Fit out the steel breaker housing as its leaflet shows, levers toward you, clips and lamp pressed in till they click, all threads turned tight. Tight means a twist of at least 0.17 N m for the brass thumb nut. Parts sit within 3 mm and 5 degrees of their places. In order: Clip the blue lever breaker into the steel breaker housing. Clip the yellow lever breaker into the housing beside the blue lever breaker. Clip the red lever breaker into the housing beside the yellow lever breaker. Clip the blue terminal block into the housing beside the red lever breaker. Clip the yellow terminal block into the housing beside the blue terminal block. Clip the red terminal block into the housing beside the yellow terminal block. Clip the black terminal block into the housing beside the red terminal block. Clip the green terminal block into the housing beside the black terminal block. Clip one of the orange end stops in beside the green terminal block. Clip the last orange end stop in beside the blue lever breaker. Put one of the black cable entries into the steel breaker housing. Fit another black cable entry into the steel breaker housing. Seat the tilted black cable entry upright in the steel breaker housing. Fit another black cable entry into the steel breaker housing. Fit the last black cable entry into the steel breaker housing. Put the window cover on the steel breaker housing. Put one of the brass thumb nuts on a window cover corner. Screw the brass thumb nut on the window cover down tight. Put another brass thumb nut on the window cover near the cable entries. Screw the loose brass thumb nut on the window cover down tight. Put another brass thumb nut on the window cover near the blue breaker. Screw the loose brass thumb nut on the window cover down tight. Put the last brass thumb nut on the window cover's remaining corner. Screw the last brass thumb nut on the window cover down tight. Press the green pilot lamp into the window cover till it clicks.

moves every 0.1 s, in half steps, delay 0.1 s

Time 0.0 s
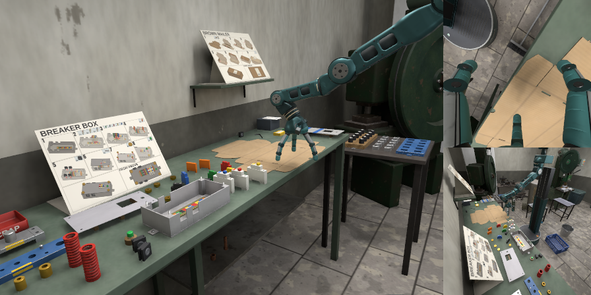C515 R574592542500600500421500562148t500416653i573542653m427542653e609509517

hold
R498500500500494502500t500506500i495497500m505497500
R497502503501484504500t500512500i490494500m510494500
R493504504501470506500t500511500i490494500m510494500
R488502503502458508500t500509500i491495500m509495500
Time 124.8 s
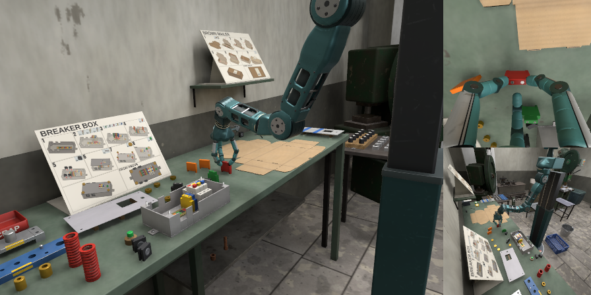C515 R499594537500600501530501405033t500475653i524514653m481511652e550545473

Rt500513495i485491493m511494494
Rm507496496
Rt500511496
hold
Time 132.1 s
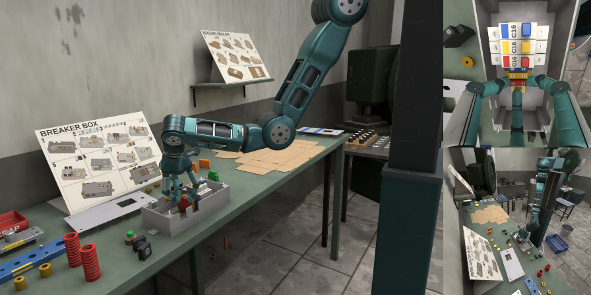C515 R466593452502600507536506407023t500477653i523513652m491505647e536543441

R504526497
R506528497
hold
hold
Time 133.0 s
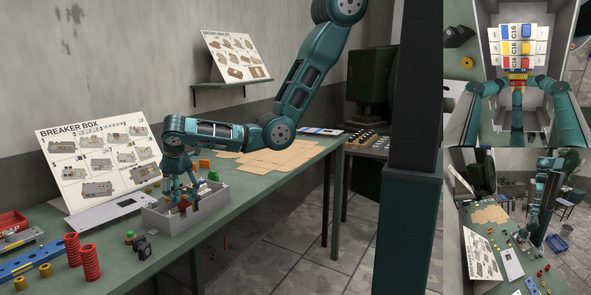C515 R467593452503600507536505407023t500477653i523513652m491505647e536543441

R500498500t500503499i496498499
Rt500499500i500500499
Rt500499500i501500499m499501500
Rt500498499i501501499m498501500
Rt500498500i501501500m497502501
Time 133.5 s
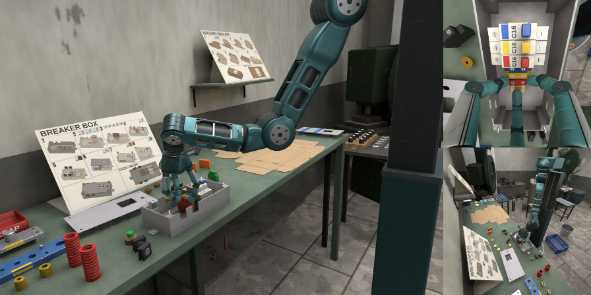C515 R467593452503600507536505407027t500475653i525514652m490506647e536543441

Rt500496500i503502500m496502501
R500498500
Rt500497500i502501500m494504501
Ri500500501m491505503
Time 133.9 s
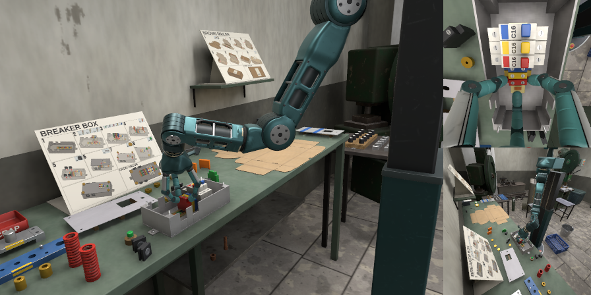C515 R467593452503600506536505407035t500471653i527516652m486508648e536543441

R500498500i498499501m491505504
R500482500m492504503
R500460500t500498500i501500500m492504502
R497440505500498500500t500497500i502501500m493504501
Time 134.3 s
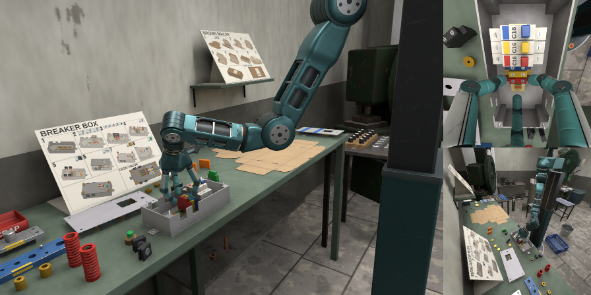C515 R467589452503600507536505407042t500470653i526515653m476514652e536543441

R491434518498492500500
R481448549498476500500i502501500
R472470579496460501500
R474494597494454499500
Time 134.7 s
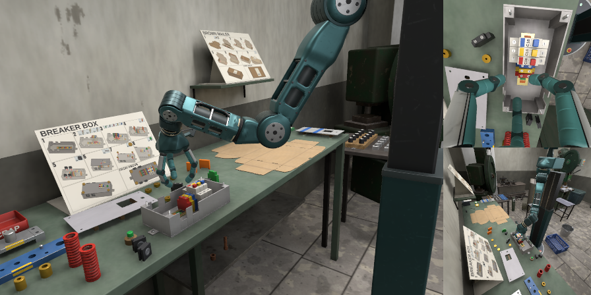C515 R463578461502600505551504414049t500467653i529517653m472516652e533542445

R480510598494456499500
R486516584494462501500
R489514567496468503500
R493510548498476502500
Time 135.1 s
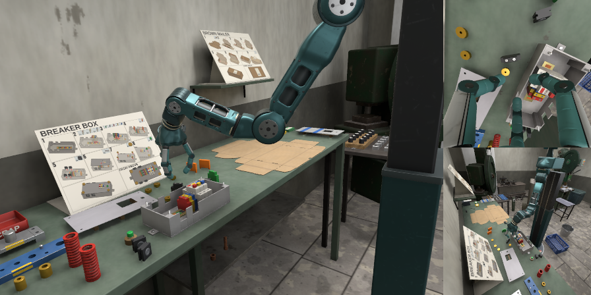C515 R459580479501600501573500431049t500467653i529517653m472516652e534541455

R496506531498484502500
R499502516
hold
R500500500
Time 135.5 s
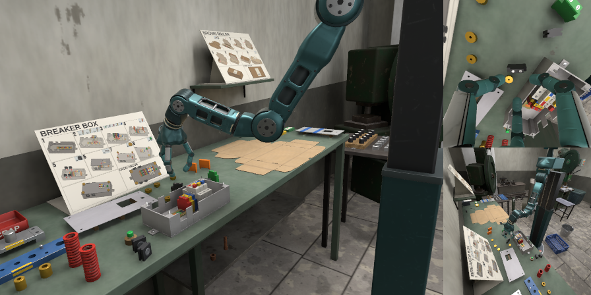C515 R459581483500600500578500437049t500467653i529517653m472516652e534541457

hold
hold
hold
hold
R500520500500498498500
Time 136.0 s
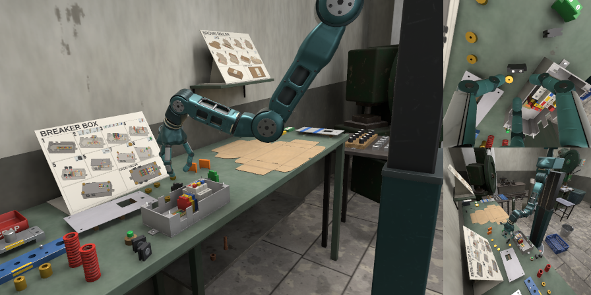C515 R459581483500600501577500437049t500467653i529517653m472516652e534541457

R502540500500496498500
R502550500500496500500
R500548498498496502500
R500538498
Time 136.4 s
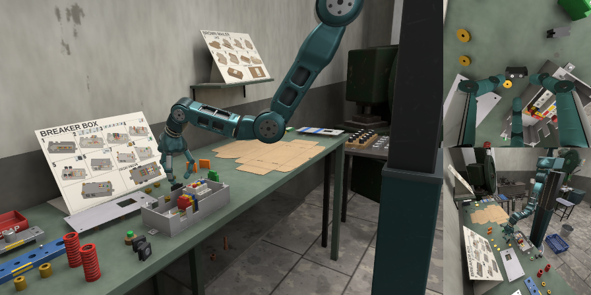C515 R459590483501600500579500439049t500467653i529517653m472516652e536542457

R502526500500500500500
R500514500
hold
hold
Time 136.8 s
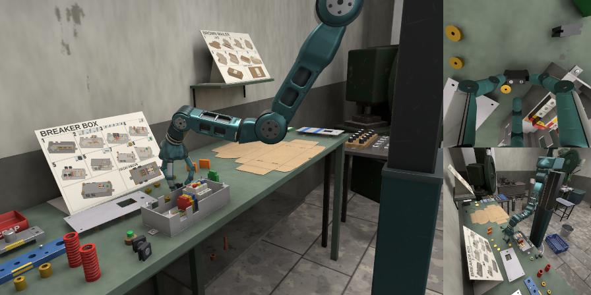C515 R459594483501600500579499439049t500467653i529517653m472516652e536543457

R500498500t500504500i497498500m502499501
Rt500509500i492495500m507496501
Rt500512500i489494500m510494500
Rt500502499i497498499m503498499
Rt500505498i494496497m506497497
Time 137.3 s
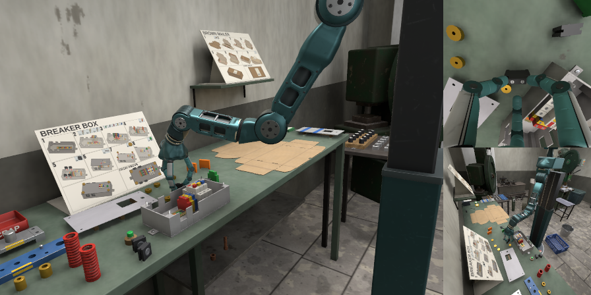C515 R459594483500600500579500439035t500475653i523513654m478513653e536543457

Rt500508496i489494495m508495496
Rt500511496i488493494m510494495
Ri488493495
Rt500511496i488493495m505497498
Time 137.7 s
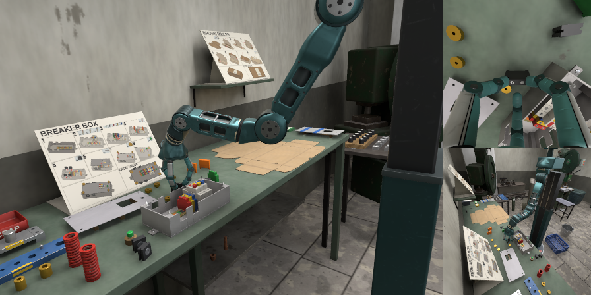C515 R459594483501600500579500439027t500475652i522513652m487508648e536543457

Rm502499500
hold
R500498500
R500490500
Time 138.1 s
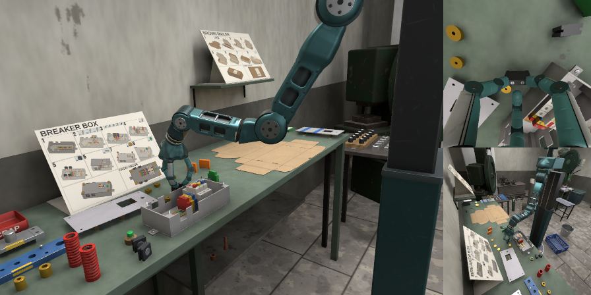C515 R459594483501600500579500439025t500476652i522513652m489506648e536543457

R500482500
R500472500
R500470500
R500472500
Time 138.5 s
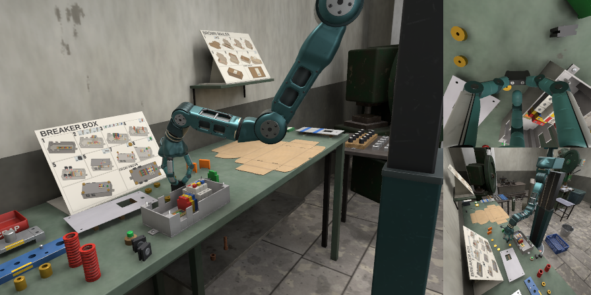C515 R459589483500600500579500439025t500476652i522513652m489506648e536542457

R500478500
R500488500
R500496500
hold
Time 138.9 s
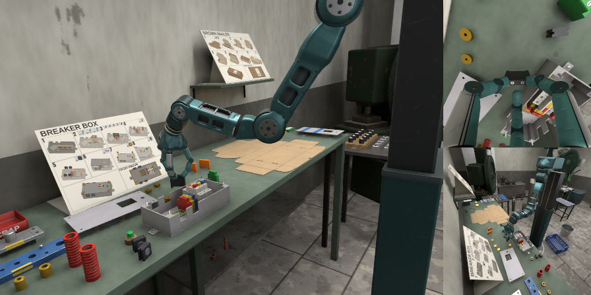C515 R459586483500600500579500439025t500476652i522513652m489506648e535542457

hold
R500480500
R499460494500502500500
R499444476500512502500
R501440455498522502500
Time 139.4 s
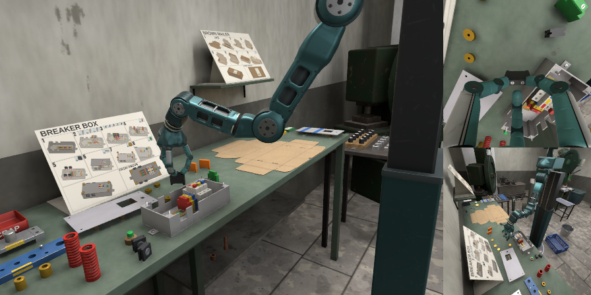C515 R459580482500600500578500438025t500476652i522513652m489506648e534541456

R504446428498534502500
R507458407498542502500
R513476400500542500500
R519488407499538496500
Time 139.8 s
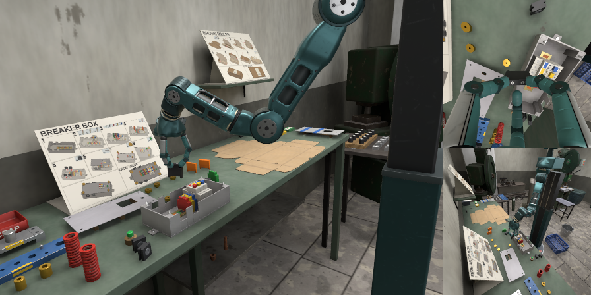C515 R460570466498600499560501420025t500476652i522513652m489506648e531540448

R518498425499532496500
R515504442499528496500
R510506457500520498500
R506504470500514498500
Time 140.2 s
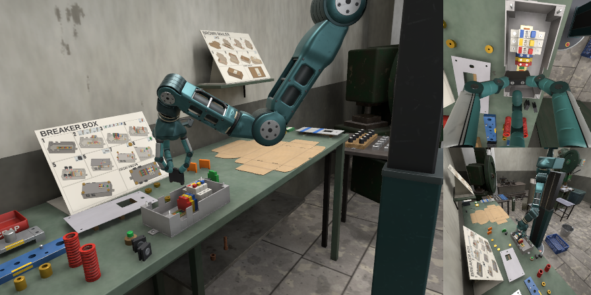C515 R463570451500600500540500408025t500476652i522513652m489506648e530540441

R503502485
R501500496500502498500
hold
R500500502
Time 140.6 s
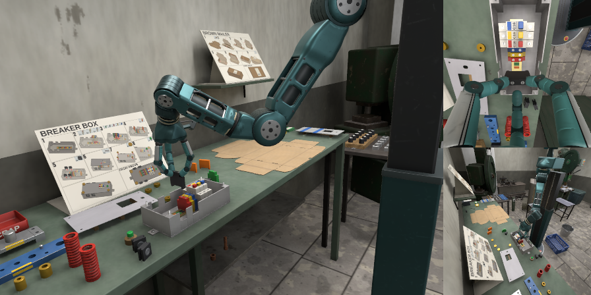C515 R464570448500600500536500407025t500476652i522513652m489506648e530539440

hold
hold
hold
R500514500504500499500
R500532500506502499500
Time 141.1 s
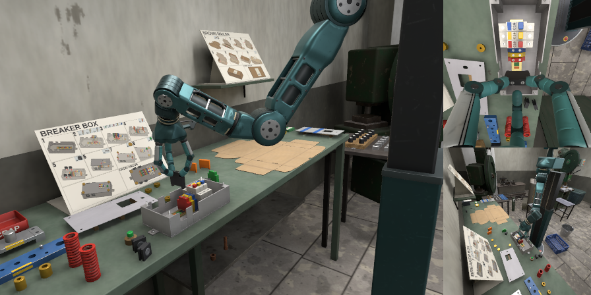C515 R464571448501600501536500407025t500476652i522513652m489506648e530539440

R500546502506502497500
R500552502506502497500
R500552502504500499500
R502548502
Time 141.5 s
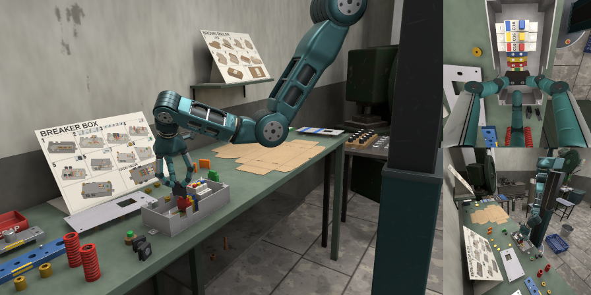C515 R464582449503600504535503406025t500476652i522513652m489506648e532541440

R503538504
R503530504
R503522504
R503520504
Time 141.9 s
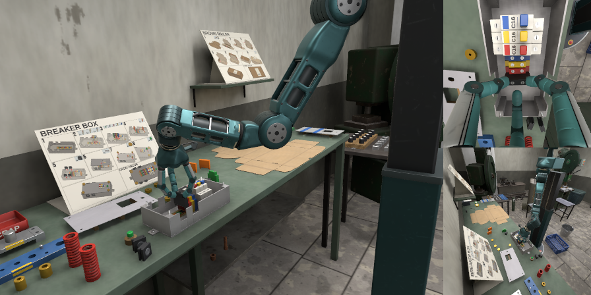C515 R465589449502600504536503407025t500476652i522513652m489506648e534542440

R502518502
R500516500
R500514500
R500512502
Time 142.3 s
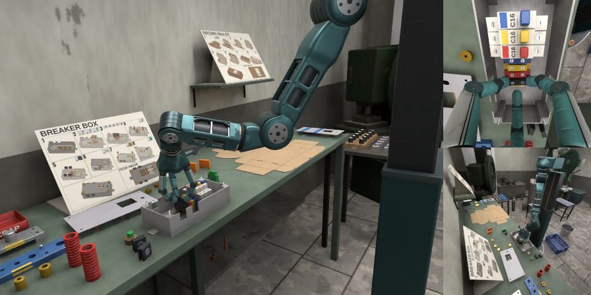C515 R465592449502600504535503407025t500476652i522513652m489506648e535542441

R502510502
R502510500
R502510500
hold
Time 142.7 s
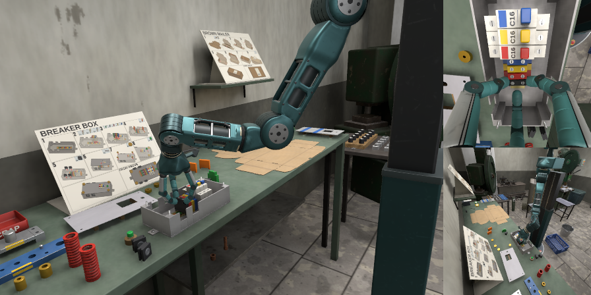C515 R465593450502600505536504407025t500476652i522513652m489506648e535542441

hold
R500514502
R500516502
R500520502
R501524504
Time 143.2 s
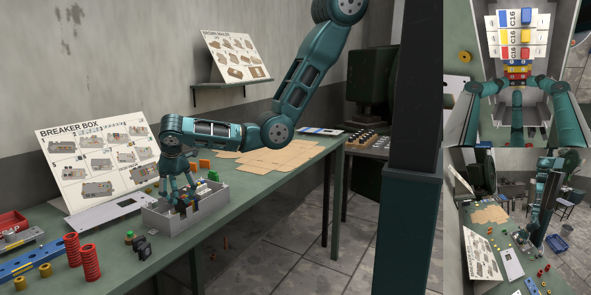C515 R465593450502600505536504407025t500477652i523513651m489506648e534542441

R501526504
R501528504
R501530504
hold
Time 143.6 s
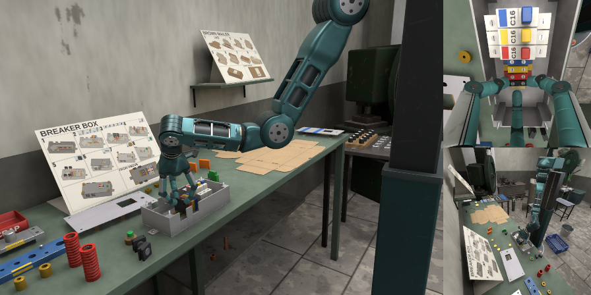C515 R465594450502600505535504407025t500477651i523513651m489506648e534542441

hold
R502518502
R502508502
R502500500
R502494500t500507498i490494497
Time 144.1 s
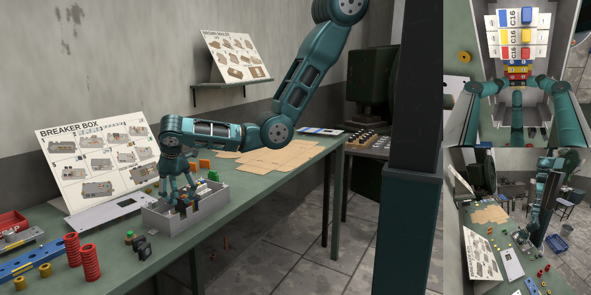C515 R465593450502600505535503407025t500477652i523513651m489506648e534542441

Rt500502499i496498499
R502496500t500500499i500500499
Rt500499499i501501499m499501500
Rt500499499i502501499m498501500
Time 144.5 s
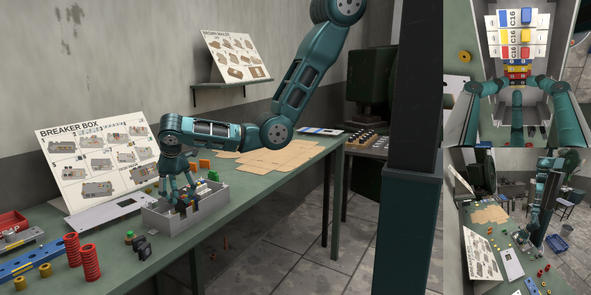C515 R465593449502600504536503407027t500475652i524514652m489506648e535542441

Rt500499499m497502500
Rt500499500i502501500
Ri501500500
R500498500i499499500
R500482500i497498500
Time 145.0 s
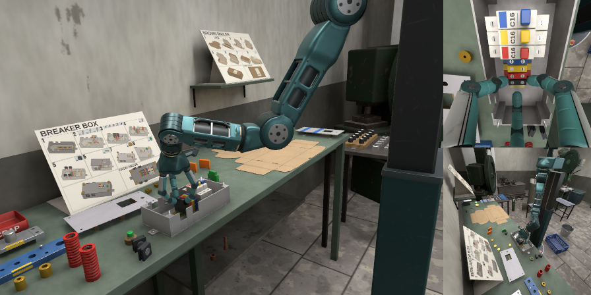C515 R465592450502600504535503407032t500473652i526515651m486508648e535542441

R500462502t500498500i499500500m497502501
R502442510t500495501i503502501m489506503
R505434526498502500500m488507504
R516442560493504503500t500496500i504502501m489506503
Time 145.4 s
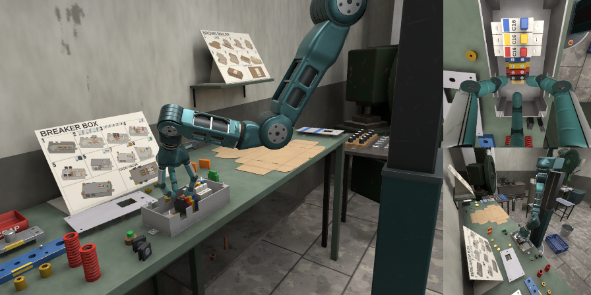C515 R465583451502600504536503407038t500470652i525515652m481511649e534542442

R528460594489506504500t500498500m493504502
R539482619487508507500
R543498628488508511500
R547510629488506511500
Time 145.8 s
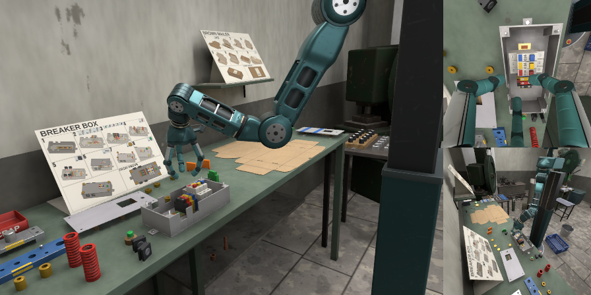C515 R471576471498600496531497405048t500467652i528516652m472516652e540545452

R546514623488506512500
R545514616488506512500
R543512608488504512500
R538508592492504512500
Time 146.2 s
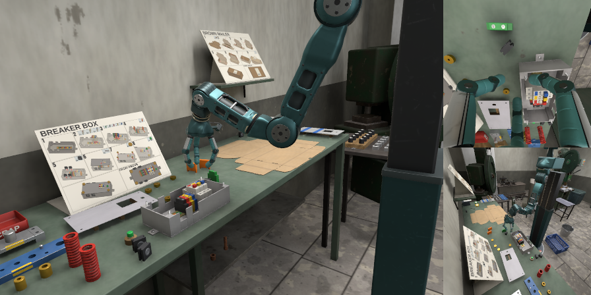C515 R480579496489598487528490404049t500467652i528516652m472516652e547547462

R532508573494504509500
R524506550495502507500
R515502536
R507502517
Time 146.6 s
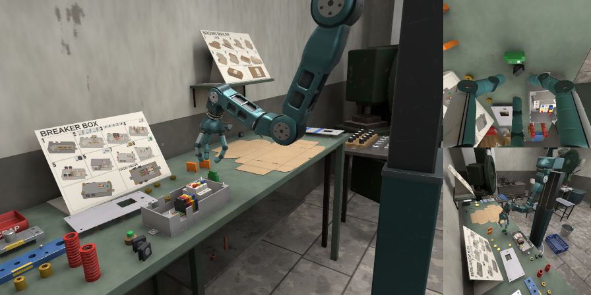C515 R486580510482597482527487404049t500467652i528516652m472516652e550547467

hold
R500500500
hold
hold
hold
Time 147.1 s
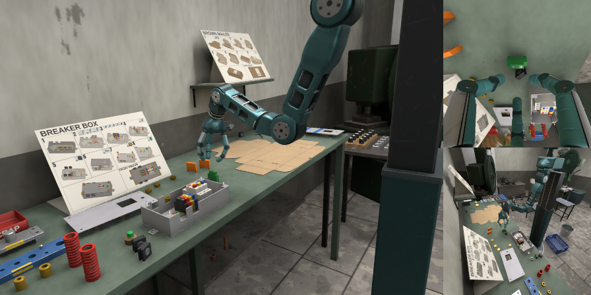C515 R487580511482597482527487404049t500467652i528516652m472516652e550547467

hold
R500520498498500500500
R500540498498498502500
R500550498
R500546500500498500500
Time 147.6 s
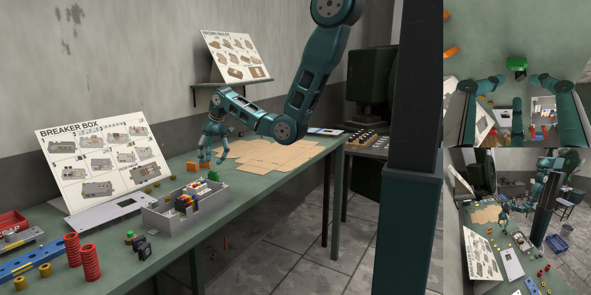C515 R487586511481596481528487405049t500467652i528516652m472516652e552547466

R500536500
R500526498
R500514498
hold
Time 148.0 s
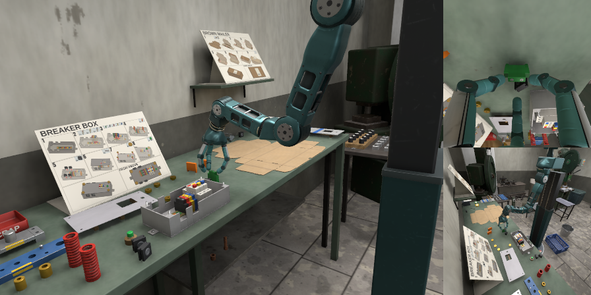C515 R487593511482596481528487405049t500467652i528516652m472516652e553548465

hold
Rt500502500i498499500m502499500
Rt500508500i493496500m507496500
Rt500512500i490494500m510494500
Rt500508500i493496500m507496500
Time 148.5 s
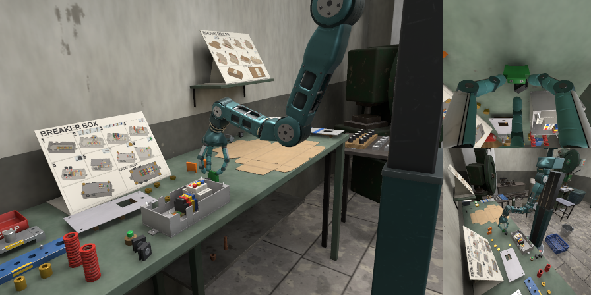C515 R487593511482596481528487405040t500472652i525514652m475514652e553548465

Rt500502498i496498498m503498498
Rt500505497i491495496m505497497
Rt500508496i488493494m508495496
Ri489494495m507496497
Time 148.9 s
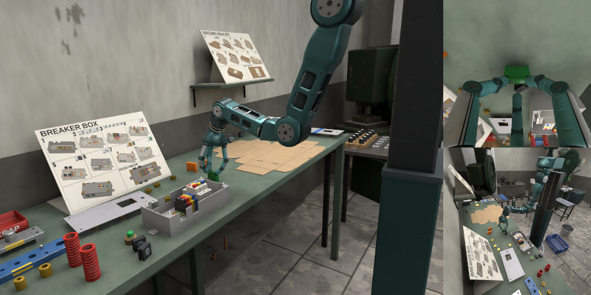C515 R487593511482596481528487405031t500474652i522513652m482510650e553548465

Rt500511497i488493495m506497498
hold
Ri489493495
Rt500510496
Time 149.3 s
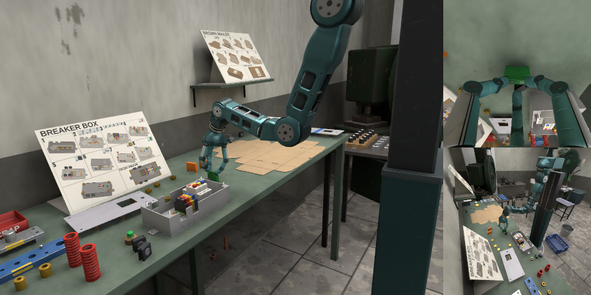C515 R487593511482596481528487405025t500475652i522512652m489506648e553548465

R500492500
R500482500
R498472502
R500468500
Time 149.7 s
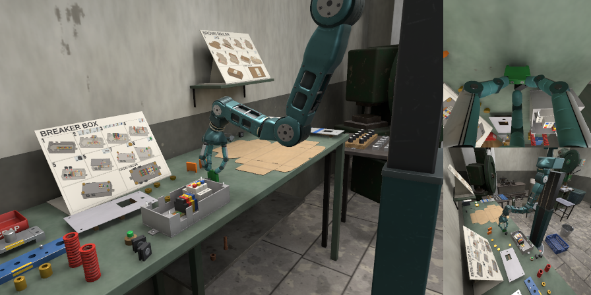C515 R487590511482596481528487405025t500475652i522512652m489506648e552548466

R500472500
R500478500
hold
R500496500
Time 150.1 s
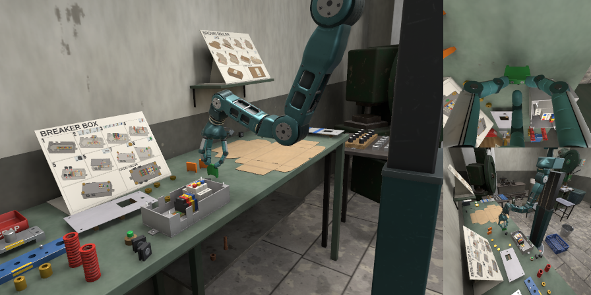C515 R487585511481596481528487405025t500475652i522512652m489506648e552547466

hold
hold
R498480498
R494458491
R482442471500498500500
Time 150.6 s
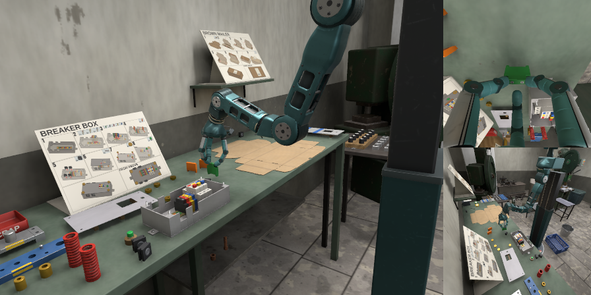C515 R486582511481596481528487405025t500475652i522512652m489506648e550547467

R471440446500496498500
R458448420500496498500
R450460400500496500500
R449470385498494500500
